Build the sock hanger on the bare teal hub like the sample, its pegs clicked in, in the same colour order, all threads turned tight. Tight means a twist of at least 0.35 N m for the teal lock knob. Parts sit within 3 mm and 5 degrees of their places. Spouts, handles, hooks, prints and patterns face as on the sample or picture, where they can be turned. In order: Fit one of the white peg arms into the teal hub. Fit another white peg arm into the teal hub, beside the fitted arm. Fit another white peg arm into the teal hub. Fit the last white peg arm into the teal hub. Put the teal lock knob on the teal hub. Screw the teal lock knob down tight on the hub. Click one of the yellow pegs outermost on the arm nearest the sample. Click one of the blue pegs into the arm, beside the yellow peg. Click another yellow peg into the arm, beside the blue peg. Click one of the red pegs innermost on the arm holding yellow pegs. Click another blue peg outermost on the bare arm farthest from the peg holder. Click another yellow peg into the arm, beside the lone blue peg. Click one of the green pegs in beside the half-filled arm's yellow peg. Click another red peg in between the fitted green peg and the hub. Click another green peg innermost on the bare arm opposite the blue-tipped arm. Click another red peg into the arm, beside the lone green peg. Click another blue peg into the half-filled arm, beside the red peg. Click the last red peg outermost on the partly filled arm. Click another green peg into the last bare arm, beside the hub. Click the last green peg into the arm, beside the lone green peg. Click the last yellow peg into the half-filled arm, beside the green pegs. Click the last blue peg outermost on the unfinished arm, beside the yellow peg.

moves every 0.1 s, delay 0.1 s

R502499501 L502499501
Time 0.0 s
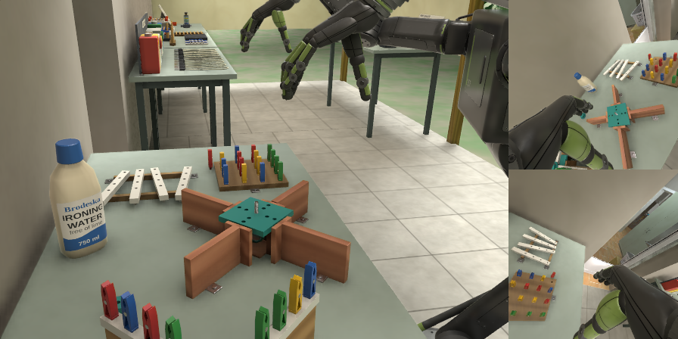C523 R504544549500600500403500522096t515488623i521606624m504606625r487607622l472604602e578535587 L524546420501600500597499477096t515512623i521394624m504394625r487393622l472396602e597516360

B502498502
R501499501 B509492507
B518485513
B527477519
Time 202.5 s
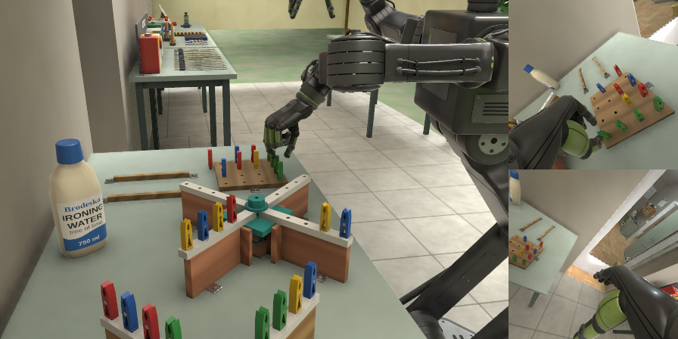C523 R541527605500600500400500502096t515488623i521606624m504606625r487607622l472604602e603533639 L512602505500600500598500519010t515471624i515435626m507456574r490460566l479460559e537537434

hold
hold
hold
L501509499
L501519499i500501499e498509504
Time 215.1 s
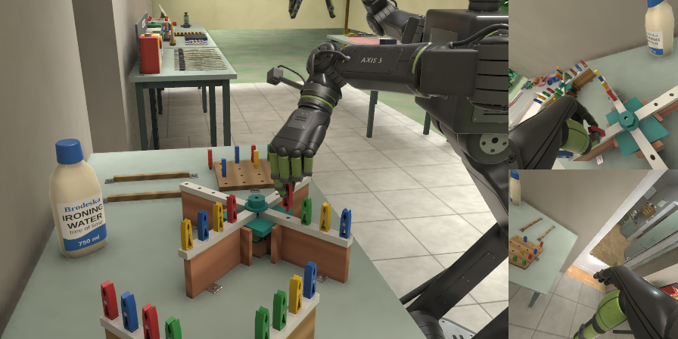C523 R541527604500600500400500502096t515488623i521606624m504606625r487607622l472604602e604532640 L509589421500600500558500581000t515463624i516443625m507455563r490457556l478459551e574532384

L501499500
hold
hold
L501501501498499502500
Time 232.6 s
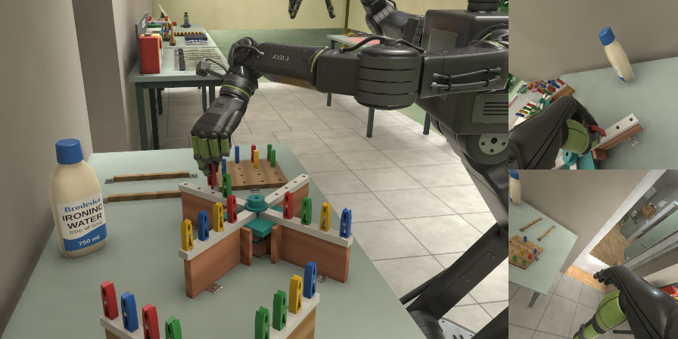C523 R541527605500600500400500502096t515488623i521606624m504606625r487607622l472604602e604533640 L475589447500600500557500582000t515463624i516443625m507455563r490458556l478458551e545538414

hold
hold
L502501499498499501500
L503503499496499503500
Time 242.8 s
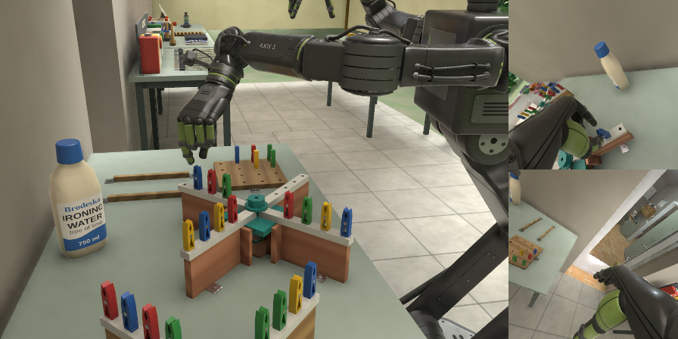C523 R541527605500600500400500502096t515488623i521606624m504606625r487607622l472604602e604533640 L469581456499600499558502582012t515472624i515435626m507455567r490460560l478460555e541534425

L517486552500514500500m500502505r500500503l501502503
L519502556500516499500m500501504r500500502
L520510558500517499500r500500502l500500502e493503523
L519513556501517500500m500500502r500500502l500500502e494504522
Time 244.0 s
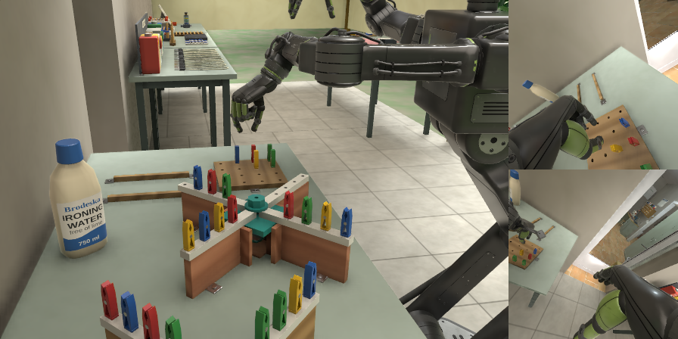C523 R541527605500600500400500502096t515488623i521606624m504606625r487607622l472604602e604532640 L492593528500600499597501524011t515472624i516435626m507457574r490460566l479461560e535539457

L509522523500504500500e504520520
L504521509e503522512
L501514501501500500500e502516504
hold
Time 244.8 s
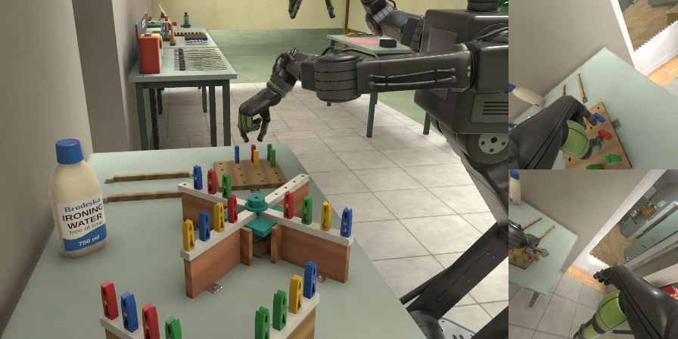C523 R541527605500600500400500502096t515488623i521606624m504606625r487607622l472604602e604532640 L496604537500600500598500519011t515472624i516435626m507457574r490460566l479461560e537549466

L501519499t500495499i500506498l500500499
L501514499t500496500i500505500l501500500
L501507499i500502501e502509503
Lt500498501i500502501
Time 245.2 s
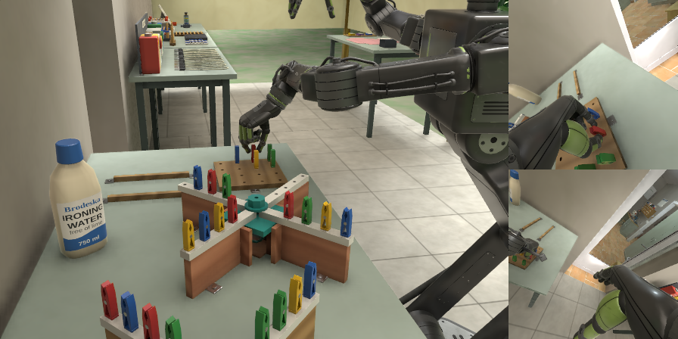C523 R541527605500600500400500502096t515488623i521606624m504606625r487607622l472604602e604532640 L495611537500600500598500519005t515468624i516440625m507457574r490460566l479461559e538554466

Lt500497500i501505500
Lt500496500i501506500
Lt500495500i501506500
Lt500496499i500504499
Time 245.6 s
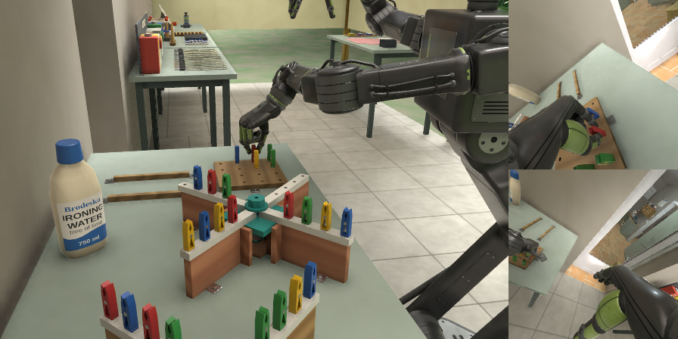C523 R541527605500600500400500502096t515488623i521606624m504606625r487607622l472604602e604532640 L496611537500600500598500519001t515466625i516443626m507457574r490460566l479461559e538554466

Lt501489496i502511495m500499498r500500498l500500498
Lt502482493i503517492m500500497r500500497
Lt502482493i503517492m500500497l500500497
L501496499t502482493i503518492m500500497r500500497
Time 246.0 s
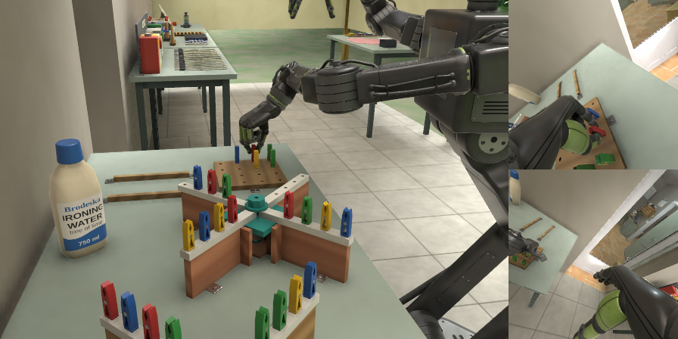C523 R541527605500600500400500502096t515488623i521606624m504606625r487607622l472604602e604532640 L495611537500600500598500519000t515464624i516444625m507457571r490460563l479461557e538554466

L501486499m500500497r500500497l501500498
L500473497500499500500m500500497r500500497l501499498
L494461484500495500500t502483494m500500497r500500497l500499498
L487457467500490500500
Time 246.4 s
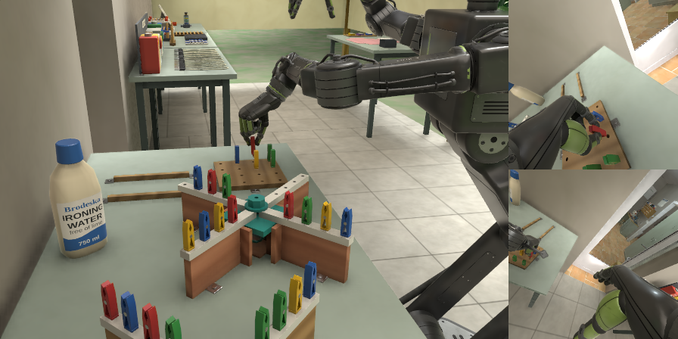C523 R541527605500600500400500502096t515488623i521606624m504606625r487607622l472604602e604532640 L494600535500600500598500522000t514464624i519444625m507456567r491460560l479460554e537549464

L480469451500485500500t504483494m500500497r500499497l500500498e496483472
L475484440500482500500e497490470
L473491436500480500500t505483494m500499498l500499498e499494469
L473492437500480500500e501495471
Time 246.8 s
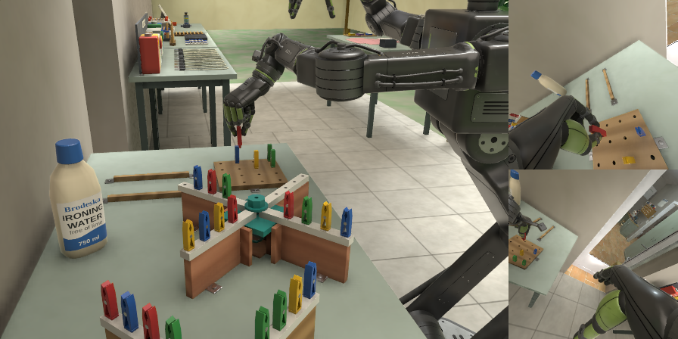C523 R541527604500600500400500502096t515488623i521606624m504606625r487607622l472604602e603532640 L483592510500600500588500547000t515464624i520444625m507456564r491459557l479460552e535544450

L474492438500481500500m500499499r499499499l500499499
L474492438500481500500
L474492436500480500500
L474492437500481500500t505483494r500498499e502495486
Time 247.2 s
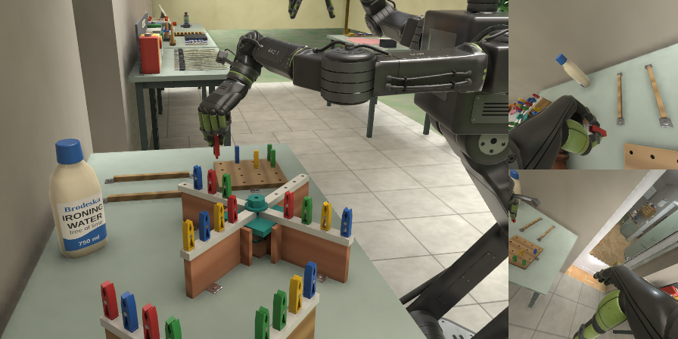C523 R541527605500600500400500502096t515488623i521606624m504606625r487607622l472604602e604533640 L471588483500600501571499571000t515464624i520444625m507455563r490458556l478459551e536543439

L475493441499484500500e503493489
L479495449499488500500e502494493
L485501461499493501500
L490506474
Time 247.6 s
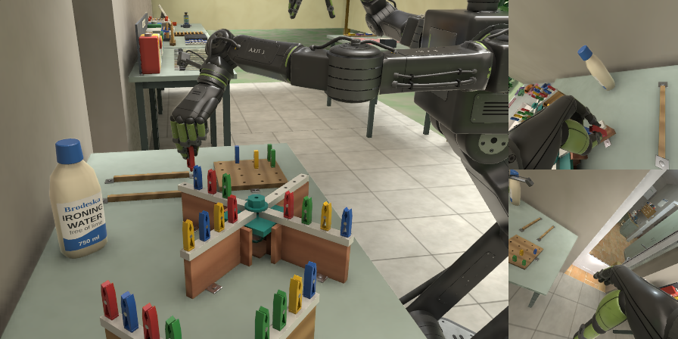C523 R541527605500600500400500502096t515488623i521606624m504606625r487607622l472604602e604532640 L461587461500600500556500583000t516464624i520444625m507455563r490457556l478459551e537541435

L495505486t505482494
L499501495500500500500
hold
L502499501
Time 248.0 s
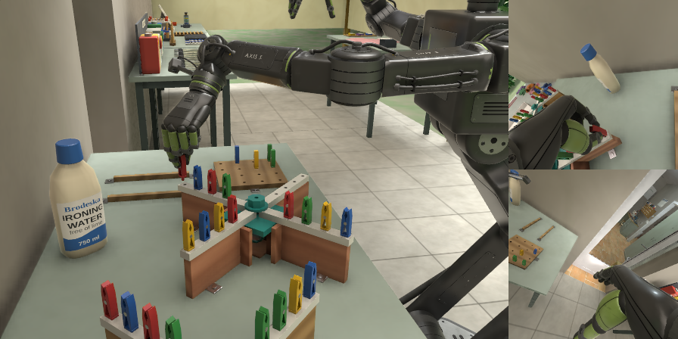C523 R541527605500600500400500502096t515488623i521606624m504606625r487607622l472604602e604532640 L459589458500600500556500583000t517464624i520444625m507455563r490457556l478459551e537542434

hold
hold
L503500498498493499500
L504501497497486498500
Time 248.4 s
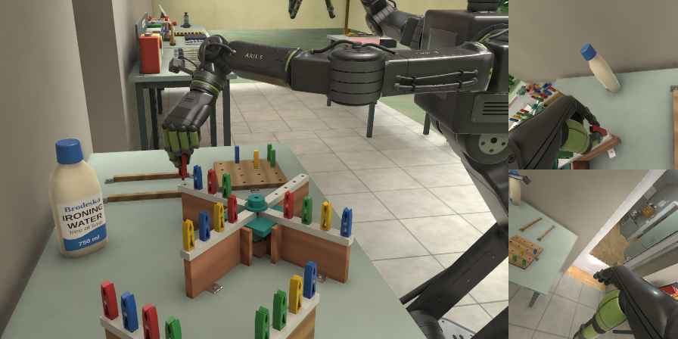C523 R541527605500600500400500502096t515488623i521606624m504606625r487607622l472604602e604532640 L460589458500600499555500584000t517464624i520444625m507455563r490457556l478459551e537542434

L503501498497490498500t505482493
L502502498
L501503496
L502504495
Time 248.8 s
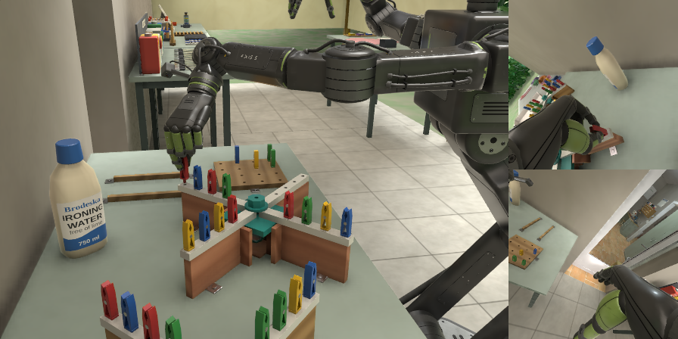C523 R541527605500600500400500502096t515488623i521606624m504606625r487607622l472604602e604532640 L460590457503600496545502589000t519464624i519444625m507455563r490457556l478459551e536542440

L502504497
L501506499
L501506500
hold
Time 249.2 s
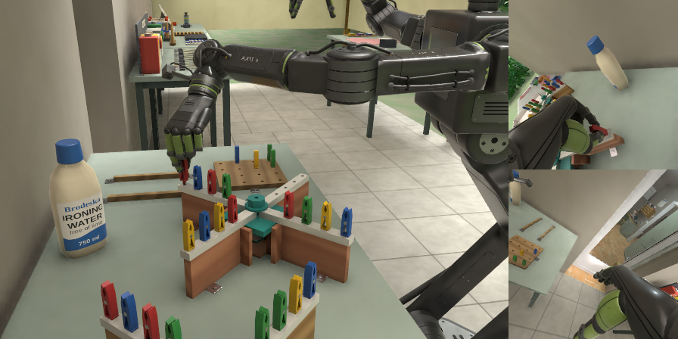C523 R541527605500600500400500502096t515488623i521606624m504606625r487607622l472604602e604532640 L460590457502600496545503589000t519464624i519444625m507455563r490457556l478459551e536543440

hold
hold
L501503498
L501500499
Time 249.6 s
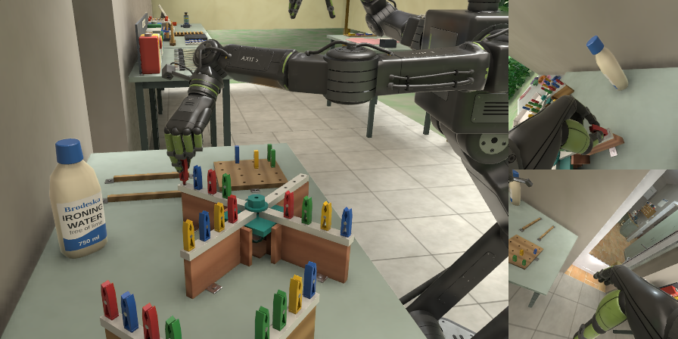C523 R541527605500600500400500502096t515488623i521606624m504606625r487607622l472604602e604532640 L460590457502600496545503589000t519464624i519444625m507455563r490457556l478459551e536543440

L501498499
L502496499
L502495499
hold
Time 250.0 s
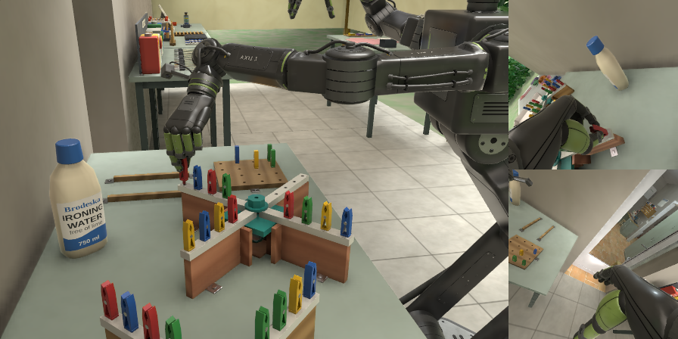C523 R541527605500600500400500502096t515488623i521606624m504606625r487607622l472604602e604532640 L460590457503600496545502589000t519464624i519444626m507455563r490457556l478459551e536542440

Lt502483494i500519492
hold
L501499499500501500500
L501499500499509500500t501483494i503517493
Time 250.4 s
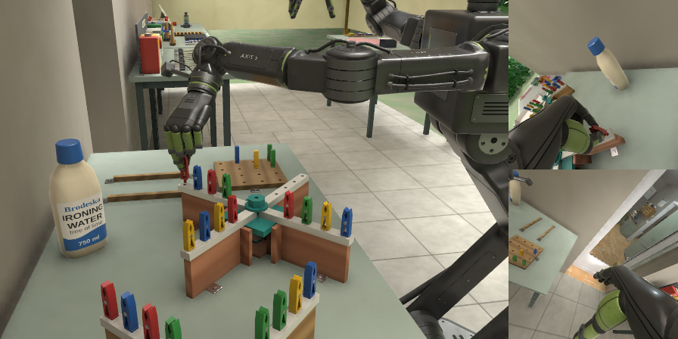C523 R541527605500600500400500502096t515488623i521606624m504606625r487607622l472604602e604532640 L460589457503600496545502589000t520464624i516444625m507455563r490457556l478459551e536542440

L501498500497516500500
L502499499498512500500t499483494
L502501498
L502503497
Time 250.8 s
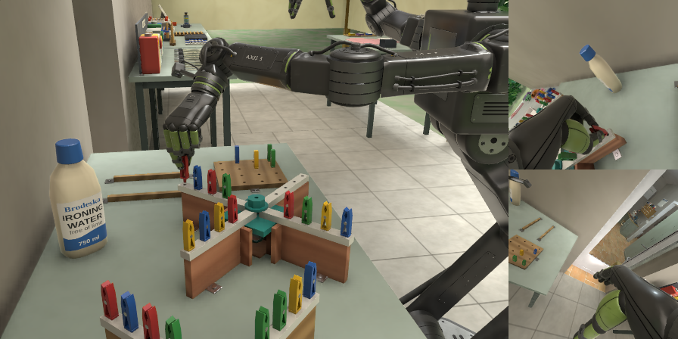C523 R541527605500600500400500502096t515488623i521606624m504606625r487607622l472604602e604532640 L461589457502600493559505581000t520464624i517444625m507455563r490457556l478459551e537542435

L502504497
L501505498
L501505499t499483494i503518493
L502506499
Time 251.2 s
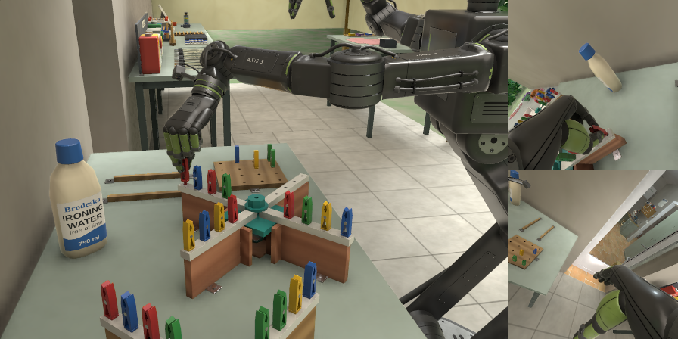C523 R541527605500600500400500502096t515488623i521606624m504606625r487607622l472604602e604532640 L460590456502600493559505581000t520464624i517444625m507455563r490457556l478459551e537543434

L502505499500500499500
Lt498483494
hold
hold
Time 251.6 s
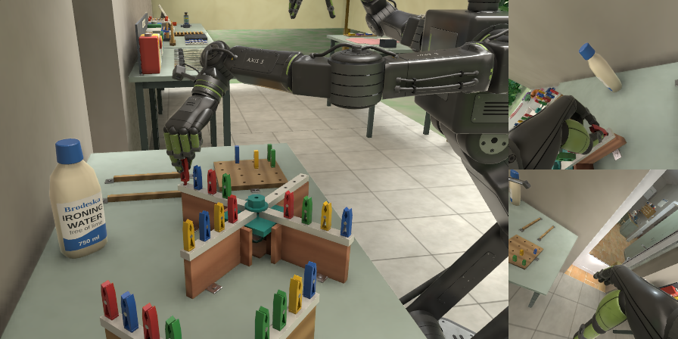C523 R541527605500600500400500502096t515488623i521606624m504606625r487607622l472604602e604532640 L460591456502600493559505581000t519464624i518444626m507455563r490457556l478459551e537543435

L502503499
L501500499
L501497499e500495501
L502495499i501520491
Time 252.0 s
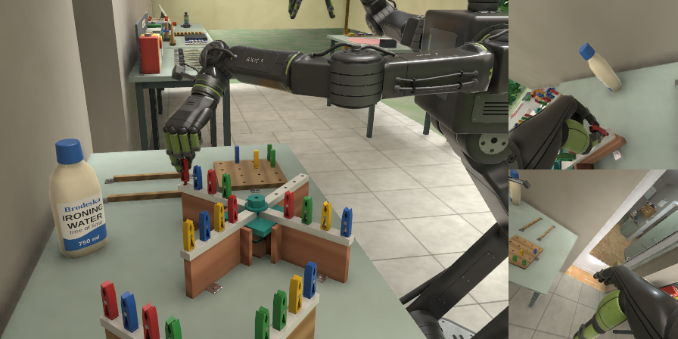C523 R541527605500600500400500502096t515488623i521606624m504606625r487607622l472604602e604532640 L460590456503600493559504581000t517464624i519444626m507455563r490457556l478459551e537542435

hold
hold
L501498499
Lt505483494
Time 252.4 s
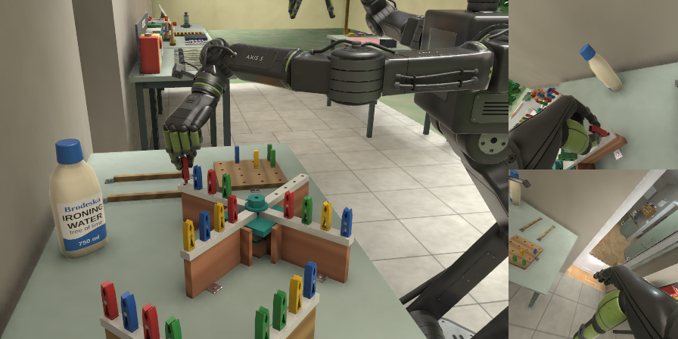C523 R541527605500600500400500502096t515488623i521606624m504606625r487607622l472604602e604532640 L461589456503600493559504581000t514464624i521445626m507455563r490457556l478459551e537541434

L501499499500498500500
L501499500500489501500
L500500501500480502500t506483493
L499500502499475502500
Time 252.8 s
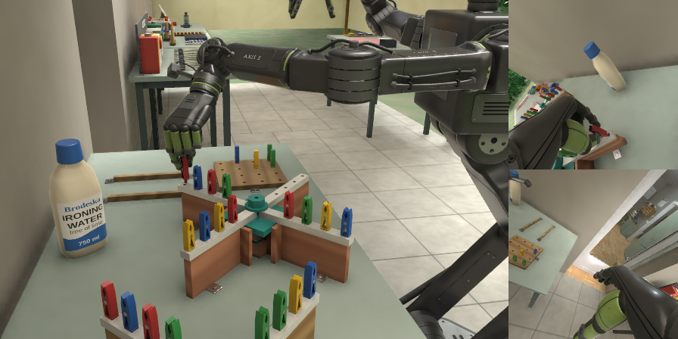C523 R541527605500600500400500502096t515488623i521606624m504606625r487607622l472604602e604532640 L460589457502600493545505589000t515464624i521445626m507455563r490457556l478459551e536542441

L500499502499475502500
L501500501500481502500
L502501498t506482494
L503502496
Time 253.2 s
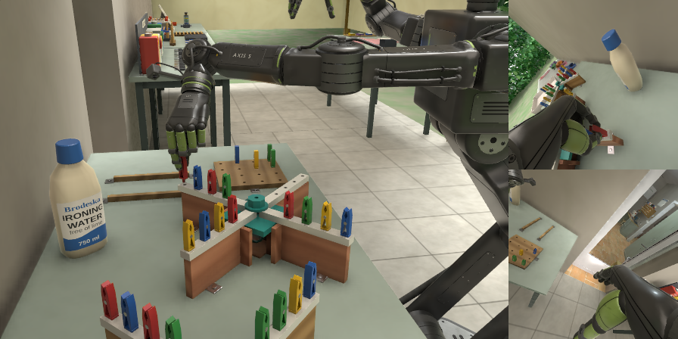C523 R541527605500600500400500502096t515488623i521606624m504606625r487607622l472604602e604532640 L460590458502600493520506598000t516464624i521445626m507455563r490457556l478459551e535542455

L503503494
L502504496
L502507499
L501507501t506482493
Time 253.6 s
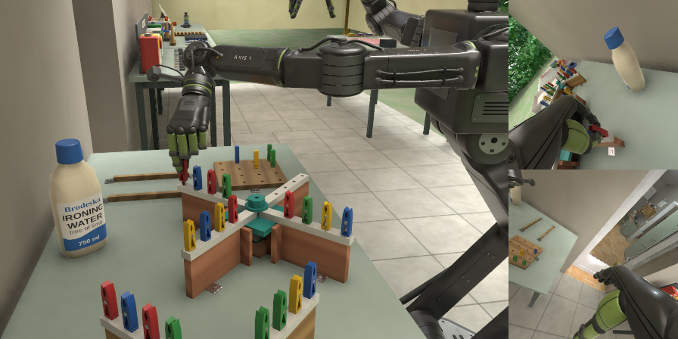C523 R541527605500600500400500502096t515488623i521606624m504606625r487607622l472604602e604532640 L460590457501600493520507598000t517464624i521445626m507455563r490457556l478459551e535542454

L501507500
L501507499500500499500
hold
Lt507483494
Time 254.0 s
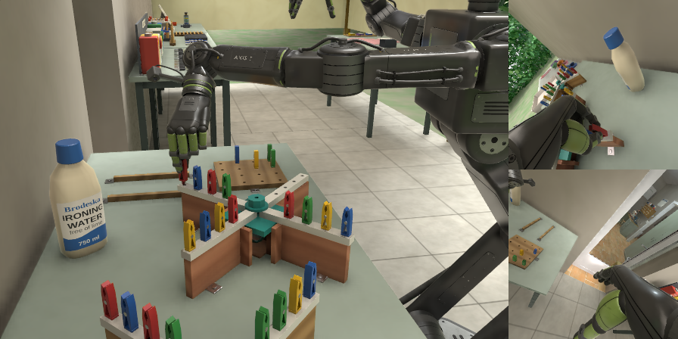C523 R541527605500600500400500502096t515488623i521606624m504606625r487607622l472604602e604532640 L460591457501600493519507598000t517464624i521444626m507455563r490457556l478459551e535542455

hold
L502505499
L502503499
L501500498
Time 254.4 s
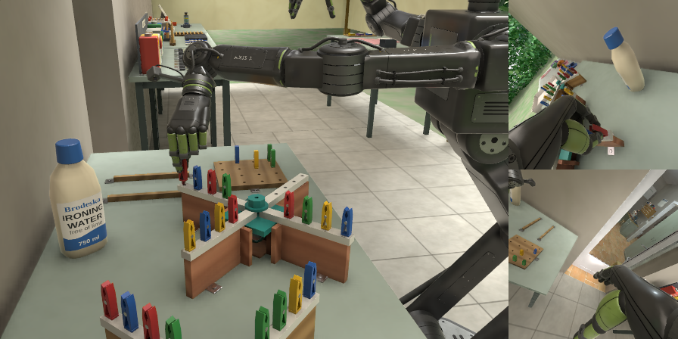C523 R541527605500600500400500502096t515488623i521606624m504606625r487607622l472604602e604532640 L460590457502600493519507598000t518464624i521444626m507455563r490457556l478459551e535542455

L501497499
L502497499
L502497499
hold
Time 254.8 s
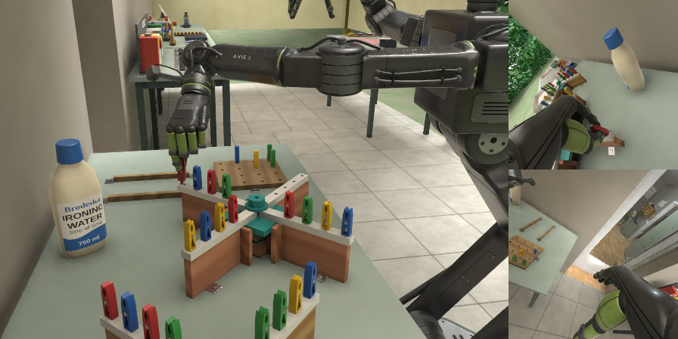C523 R541527605500600500400500502096t515488623i521606624m504606625r487607622l472604602e604532640 L460590457502600493520507598000t522465624i521445626m507455563r490457556l478459551e535542454

Lt501482493
hold
L501498499501505500500t500484495i499517493
L501497499502512500500t499486496i498515494
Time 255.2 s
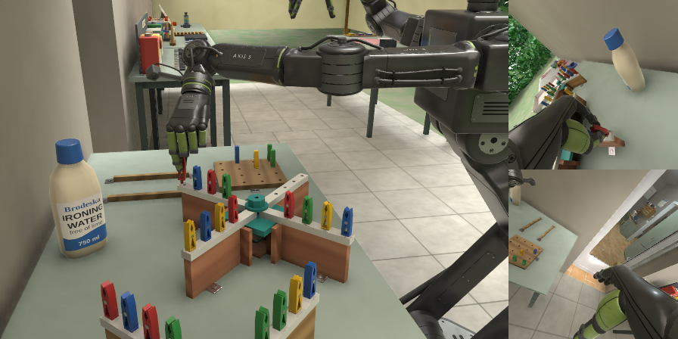C523 R541527605500600500400500502096t515488623i521606624m504606625r487607622l472604602e604532640 L460589457502600493523506597000t521465624i521444626m507455563r490457556l478459551e535542452

L501497498503516501500t499487496i497514494
L501497498504517501500t499488496i498513495e503498468
L500496499504518500500i501511496
L500496499503518500500t499489496i501510496
